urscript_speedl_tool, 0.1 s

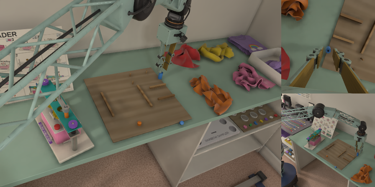R 222 692 1019, 0 100 -1, -80 0 -60, 37. Base. Camera 780, 10 66 75, 99 -14 0

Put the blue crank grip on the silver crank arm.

speedl(in_tool([-0.003, 0.002, 0.019, 0.00, 0.00, 0.00]), a=5)
rq_move(202)
set_base([0.000, 0.000, 0.00])
